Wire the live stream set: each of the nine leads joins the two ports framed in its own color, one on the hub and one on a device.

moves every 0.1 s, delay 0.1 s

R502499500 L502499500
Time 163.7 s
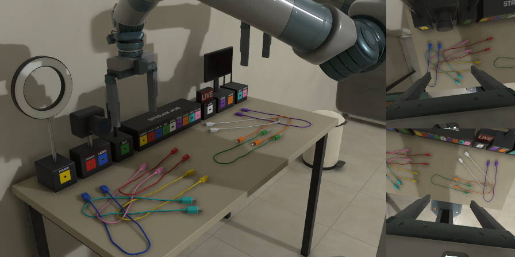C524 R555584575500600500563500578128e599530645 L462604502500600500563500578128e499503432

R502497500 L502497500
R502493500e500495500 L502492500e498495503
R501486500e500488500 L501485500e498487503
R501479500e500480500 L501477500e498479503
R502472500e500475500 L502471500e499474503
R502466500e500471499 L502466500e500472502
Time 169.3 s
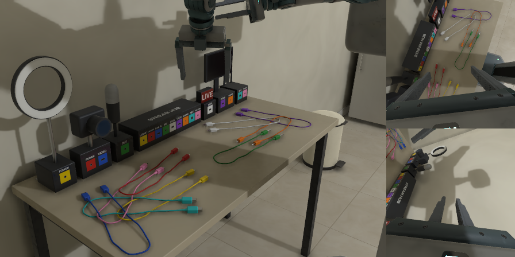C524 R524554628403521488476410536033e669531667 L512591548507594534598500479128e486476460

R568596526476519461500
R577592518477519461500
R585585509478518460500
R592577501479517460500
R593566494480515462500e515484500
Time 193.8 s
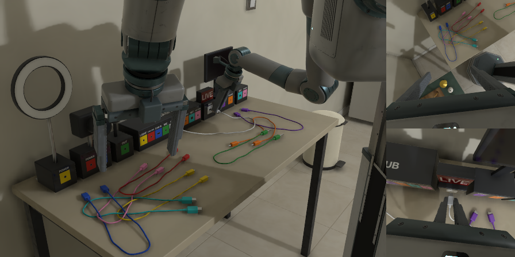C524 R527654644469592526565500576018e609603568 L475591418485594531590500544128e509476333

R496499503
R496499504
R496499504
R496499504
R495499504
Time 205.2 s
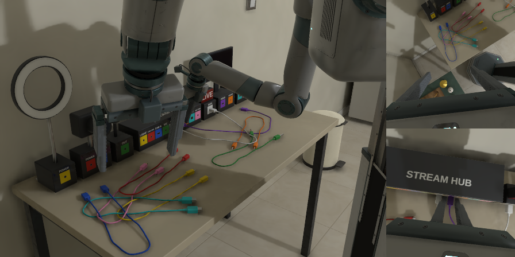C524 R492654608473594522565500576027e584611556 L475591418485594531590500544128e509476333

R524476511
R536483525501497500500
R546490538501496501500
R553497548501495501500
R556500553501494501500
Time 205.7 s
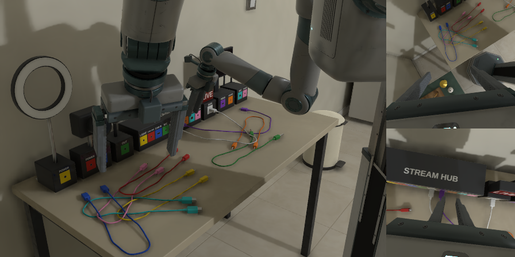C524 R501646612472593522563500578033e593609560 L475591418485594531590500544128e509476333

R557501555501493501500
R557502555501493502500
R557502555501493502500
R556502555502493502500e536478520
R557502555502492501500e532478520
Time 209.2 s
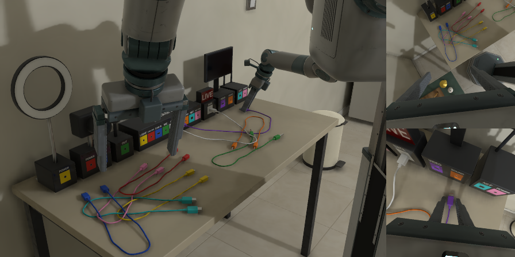C524 R561664670465592517543500590033e622589583 L475591418485594531590500544128e509476333

hold
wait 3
R508496496
R515491493
R521479490501503500500e521500486
R518468489501506501500e522500484
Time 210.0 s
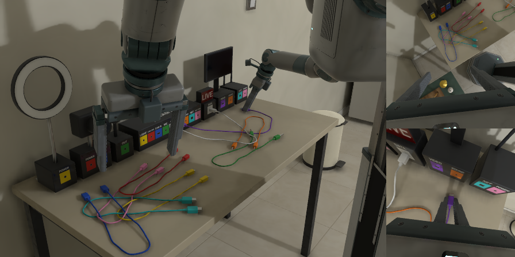C524 R563664669465592517543500590018e624589582 L475591418485594531590500544128e509476333

R500461485500510501500e513503485
R477461483500512501500e499508489
R456473481500514500500
R446487482500514500500
R447503488500511501500
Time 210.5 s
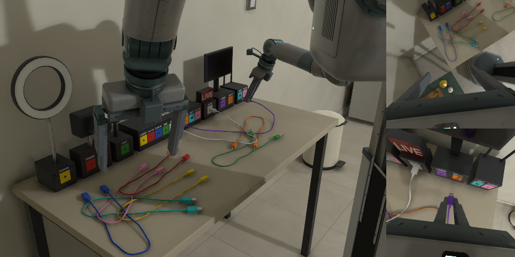C524 R561650663467592522555499583018e628591577 L475591418485594531590500544128e509476333

R456512495500508501500
R471517501
R482516504
R492511504
hold
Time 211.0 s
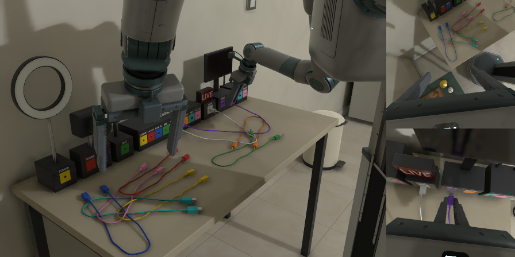C524 R543655661470592526564500576018e615596576 L475591418485594531590500544128e509476333

hold
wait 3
R500499499
R499498500
R497498502500500501500
R496498503
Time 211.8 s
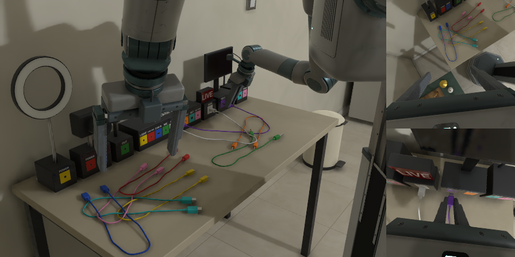C524 R542656662470592526564500577018e614596577 L475591418485594531590500544128e509476333

R496499503
R496499503
R496499504
R495498504
R494498505
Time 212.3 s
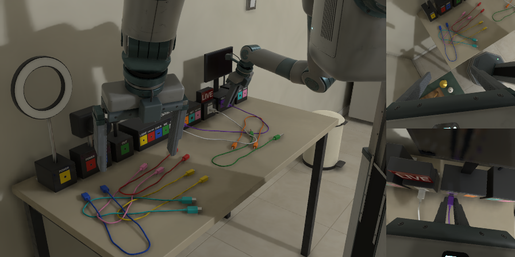C524 R541656663469592526564500576018e612596578 L475591418485594531590500544128e509476333

R493498505
R492498506
R492498507
R490498508
R489499509
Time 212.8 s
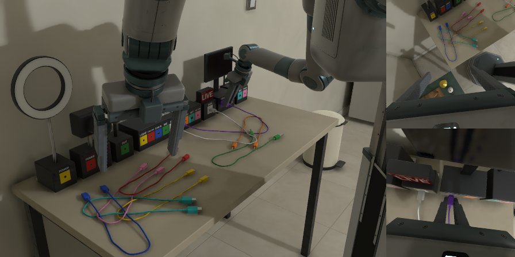C524 R540656664471592525565500576018e611595580 L475591418485594531590500544128e509476333

R490498508
R489498509
R487498511
R486498512
R500501501500500500500
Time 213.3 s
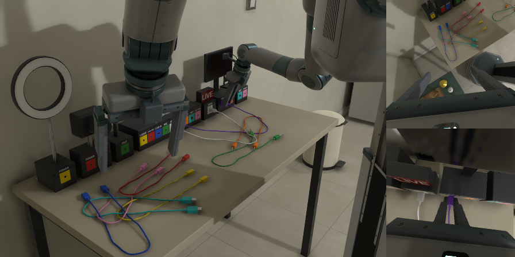C524 R539656665471593524565500576018e609595581 L476591417485594531590500544128e509476333

hold
hold
hold
hold
hold
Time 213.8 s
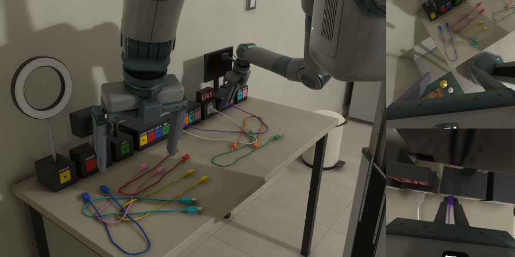C524 R539656665472593524565500576018e610595581 L475591418485594531590500544128e509476333

R498500501500500501510
R499499500500500501509
R502495499
R505489497
R507482495
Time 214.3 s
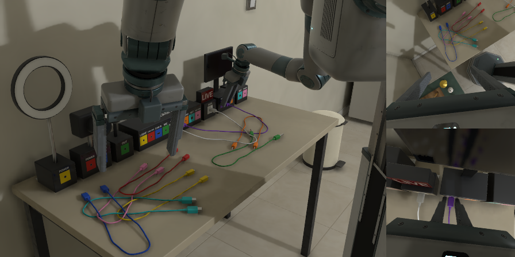C524 R539656665471593524564500576027e610595581 L475591418485594531590500544128e509476333

R509477492500499500500
R509475482500495500500
R509476469500490500500
R506482451500478500500
R504490437500468500500
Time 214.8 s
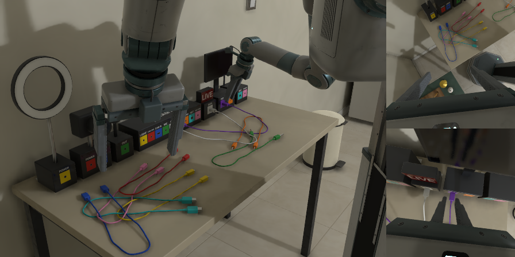C524 R542648660470593523561500579027e616594580 L475591418485594531590500544128e509476333

R502497430500459499500e538491488
R500500429500454499500e534488494
R500502433500452499500e528484501
R500503436499451500500e523482508
R500503438499451500500e518481512
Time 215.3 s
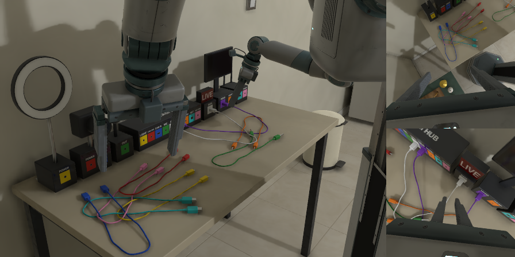C524 R542646633464593505510498599027e631590575 L475591418485594531590500544128e509476333

R500502439499451500500e512481515
R500502438500451499500e507482518
R500502436500452499500e502483519
R500503433500452499500e498487519
R500504431500454500500
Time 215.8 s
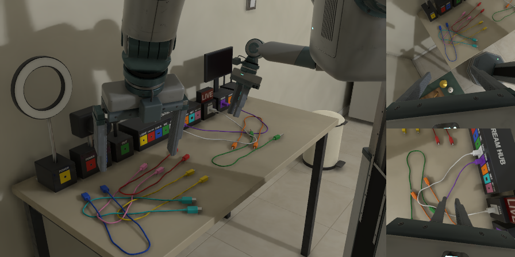C524 R541647607471594481443499582027e637582581 L475591418485594531590500544128e509476333

R500506435500460500500
R500509442500469500500
R500513459500480500500
R501516474499489500500
R501512488
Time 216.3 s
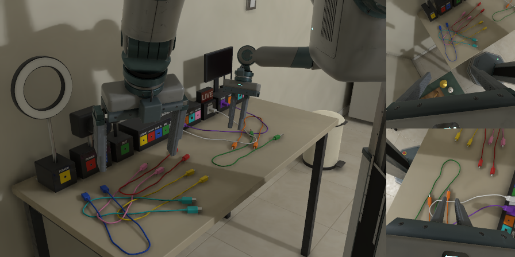C524 R541650582485594470409499542027e634580586 L475591418485594531590500544128e509476333

R501507495
hold
hold
hold
R500506498500501500497e498505495
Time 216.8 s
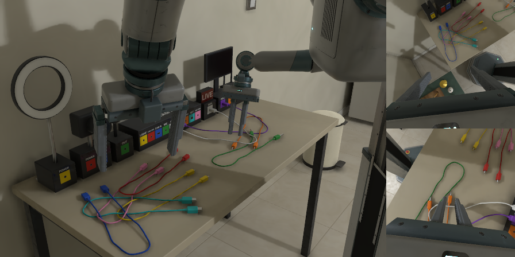C524 R541654579486594468408499538027e634581585 L475591418485594531590500544128e509476333

R500513497e496508492
R500519496500501499500e495510491
R500521497
R499518498
R500514499
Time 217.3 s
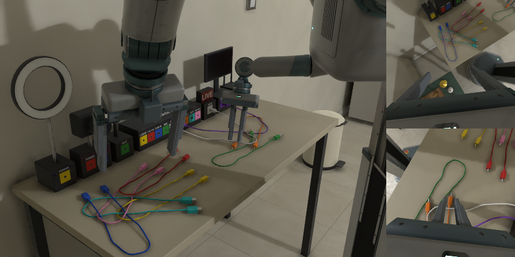C524 R540660578487594468408500539024e632584583 L475591418485594531590500544128e509476333

R501509499
R501505500
hold
hold
R501500500500501500500
R501500500500501500476
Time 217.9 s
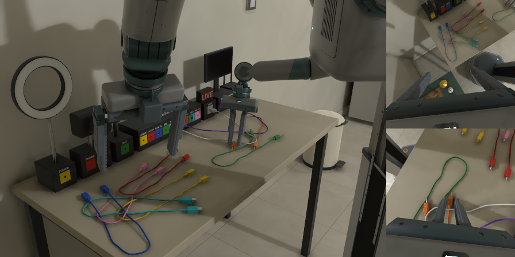C524 R540664578487594469408500539024e631585582 L475591418485594531590500544128e509476333

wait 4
R501499499
hold
hold
R501489500
R499479501500501500500
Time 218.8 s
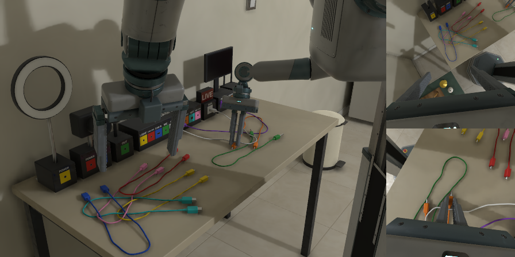C524 R540664578486594469408500540013e632585582 L475591418485594531590500544128e509476333

R495467505500506500500
R490461509500513500500e501498503
R482464516500525500500e498506494
R475472522500535500500e494516485
R472483525500542501500e490522477
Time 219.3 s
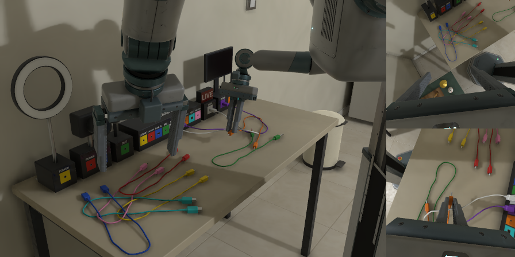C524 R536650582481594472417500556013e632584583 L475591418485594531590500544128e509476333

R471490525500545501500e487527472
R472495524500546501500e483530468
R473497524500547501500e478531466
R474499523500547501500e473532465
R474499523500547500500e467531465
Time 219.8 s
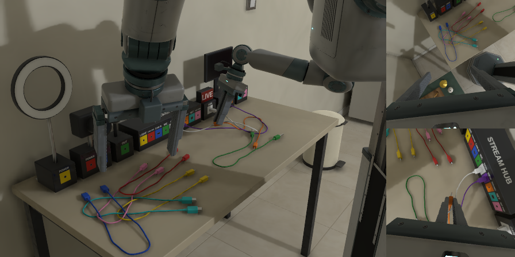C524 R524647592467594489469500595013e627595572 L475591418485594531590500544128e509476333

R474500523500546500500e460530465
R473500525501546500500e453529466
R472503526501545500500
R470505526501544500500
R470509526501538500500
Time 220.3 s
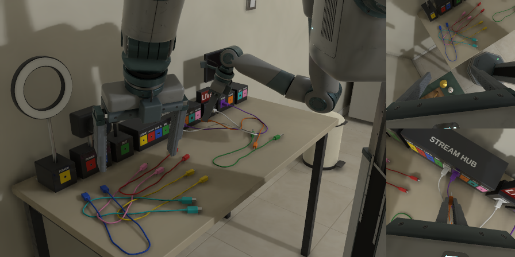C524 R513648603467594512535500594013e610607558 L475591418485594531590500544128e509476333

R472514524501530500500
R478517520501519500500
R484517514
R492511508
hold
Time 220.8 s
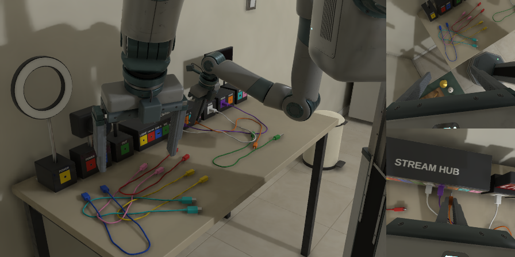C524 R503654611473594523564499577013e591612552 L475591418485594531590500544128e509476333

R500500501500500501500
R500499500
hold
hold
R500500501
R499500502
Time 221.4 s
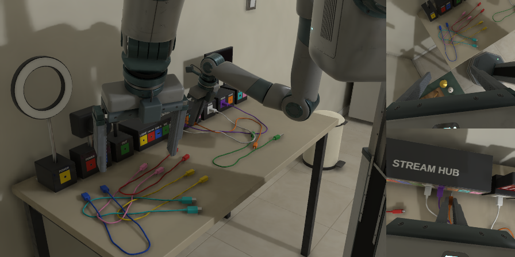C524 R502655612473593523564500577013e590612552 L475591418485594531590500544128e509476333

R497500504
R496500504
R496500504
R496500504
R496499504
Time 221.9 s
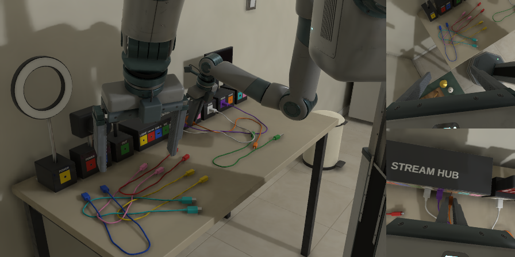C524 R500656614473593523564500577013e589611553 L475591418485594531590500544128e509476333

R495499504
R495499504
R494499505
R494499505
R494499505
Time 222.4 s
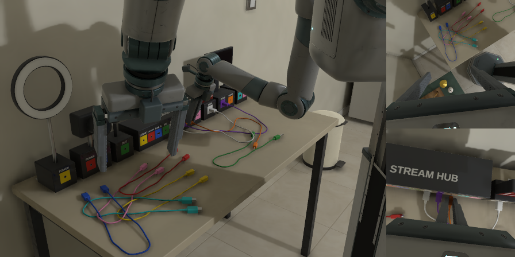C524 R499656615473594523564500576013e587611554 L475591418485594531590500544128e509476333

R493499506500500501500
R492499507
R492499507
R491499507
R490499509
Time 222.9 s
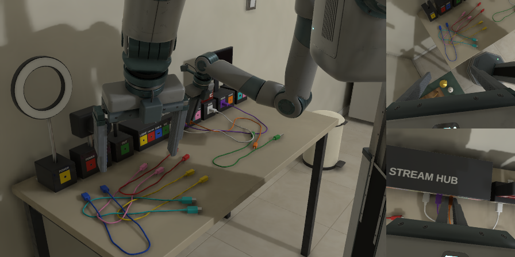C524 R498655616474594522565500576013e585610556 L475591417485594531590500544128e509476333

R488499510
R486500512
R499501502500500501500
R499500502502500502500
hold
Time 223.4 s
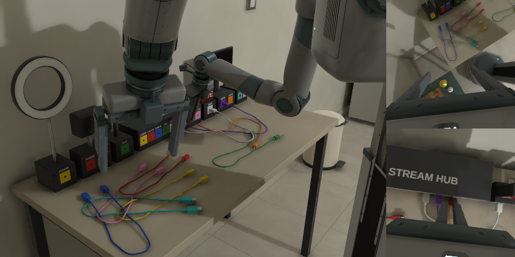C524 R498655616476595521564500576013e583610557 L476591417485594531590500544128e509476333

R499500501501500502500
hold
R498500502
R498499502501500503510
R498498502502500503509
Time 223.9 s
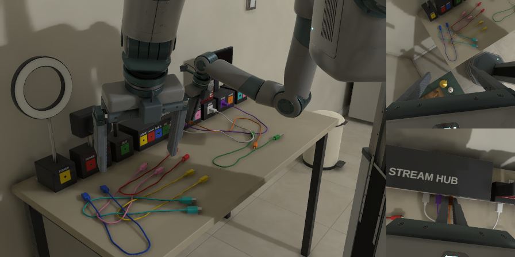C524 R498655616475594521564500576018e584610556 L475591417485594531590500544128e509476333

R501498500
R504493498
R505489497
R507483495
R509478494500499500506
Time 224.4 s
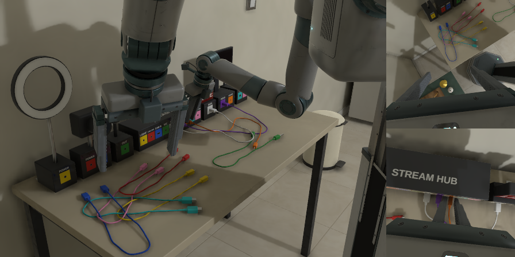C524 R498653616473593523564500576022e586611555 L475591418485594531590500544128e509476333

R518475489500494500500
R528477484500486500500
R541485477501474500500
R549493474501464501500
R551499472501457501500
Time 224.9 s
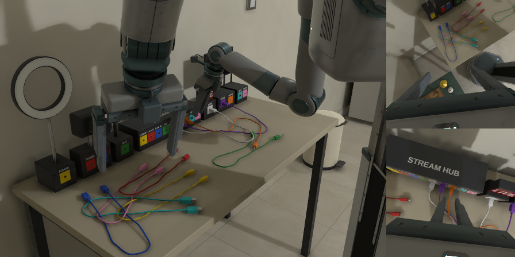C524 R508645609469593518549499587028e596610557 L475591418485594531590500544128e509476333

R549502474501453501500e574472521
R545503475501452501500
R543504476501451501500
R542504477500452501500
R543504478500452501500e543460530
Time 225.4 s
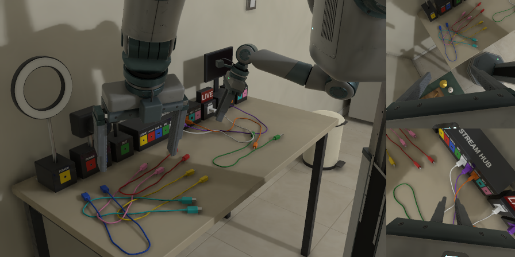C524 R526646599463593499490498599028e627598565 L475591418485594531590500544128e509476333

R544504477500452501500e535461528
R545504476500452501500e529462527
R546504475499452501500e525463526
R547505474499454501500e521466523
R547508475499459500500e518471516
